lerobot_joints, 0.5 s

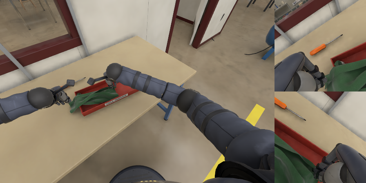R joints 55 7 -66 80 25 -73 46, 603 65 49, 2 0 -100, 95 30 2, 0, tips 14 39 125, 21 49 125, 5 50 125, -13 47 121, -27 49 109. L joints 72 63 -94 118 32 -69 100, 528 282 63, 11 -12 -99, -89 -46 -4, 0, tips 11 -43 123, 21 -45 124, 5 -50 127, -12 -47 121, -28 -48 109. Torso joints 681. Base. Camera 124 -12 586, 61 -10 -79, -16 -99 0
{"right_j1.pos": 55.2, "right_j2.pos": 6.7, "right_j3.pos": -65.5, "right_j4.pos": 79.9, "right_j5.pos": 25.0, "right_j6.pos": -72.8, "right_j7.pos": 45.9, "right_grip.pos": 0, "right_thumb_x.pos": 14.1, "right_thumb_y.pos": 39.5, "right_thumb_z.pos": 125.3, "right_index_x.pos": 20.9, "right_index_y.pos": 48.6, "right_index_z.pos": 125.0, "right_middle_x.pos": 4.6, "right_middle_y.pos": 49.6, "right_middle_z.pos": 125.4, "right_ring_x.pos": -12.5, "right_ring_y.pos": 47.1, "right_ring_z.pos": 121.4, "right_little_x.pos": -27.1, "right_little_y.pos": 48.9, "right_little_z.pos": 108.9, "left_j1.pos": 72.3, "left_j2.pos": 63.3, "left_j3.pos": -94.3, "left_j4.pos": 117.8, "left_j5.pos": 31.7, "left_j6.pos": -68.8, "left_j7.pos": 100.3, "left_grip.pos": 0, "left_thumb_x.pos": 11.5, "left_thumb_y.pos": -43.3, "left_thumb_z.pos": 123.5, "left_index_x.pos": 20.9, "left_index_y.pos": -44.6, "left_index_z.pos": 123.7, "left_middle_x.pos": 4.6, "left_middle_y.pos": -50.0, "left_middle_z.pos": 126.7, "left_ring_x.pos": -12.3, "left_ring_y.pos": -47.0, "left_ring_z.pos": 121.2, "left_little_x.pos": -27.6, "left_little_y.pos": -48.5, "left_little_z.pos": 109.4, "t1.pos": 681.0, "forward.pos": 0.0, "left.pos": 0.0, "turn_left.pos": 0.0}

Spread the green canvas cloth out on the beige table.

{"right_j1.pos": 56.0, "right_j2.pos": 8.2, "right_j3.pos": -65.1, "right_j4.pos": 81.5, "right_j5.pos": 27.3, "right_j6.pos": -72.0, "right_j7.pos": 42.5, "right_grip.pos": 0, "right_thumb_x.pos": 17.4, "right_thumb_y.pos": 61.2, "right_thumb_z.pos": 116.6, "right_index_x.pos": 20.0, "right_index_y.pos": 37.7, "right_index_z.pos": 120.4, "right_middle_x.pos": 4.4, "right_middle_y.pos": 45.2, "right_middle_z.pos": 123.3, "right_ring_x.pos": -12.5, "right_ring_y.pos": 46.7, "right_ring_z.pos": 121.2, "right_little_x.pos": -27.5, "right_little_y.pos": 49.5, "right_little_z.pos": 108.9, "left_j1.pos": 73.9, "left_j2.pos": 63.1, "left_j3.pos": -94.2, "left_j4.pos": 119.5, "left_j5.pos": 32.8, "left_j6.pos": -71.9, "left_j7.pos": 97.2, "left_grip.pos": 0, "left_thumb_x.pos": 14.3, "left_thumb_y.pos": -43.8, "left_thumb_z.pos": 123.7, "left_index_x.pos": 20.9, "left_index_y.pos": -49.5, "left_index_z.pos": 124.6, "left_middle_x.pos": 3.6, "left_middle_y.pos": -49.5, "left_middle_z.pos": 124.7, "left_ring_x.pos": -12.3, "left_ring_y.pos": -51.0, "left_ring_z.pos": 121.2, "left_little_x.pos": -27.6, "left_little_y.pos": -52.5, "left_little_z.pos": 109.4, "t1.pos": 681.0, "forward.pos": 0.0, "left.pos": 0.0, "turn_left.pos": 0.0}
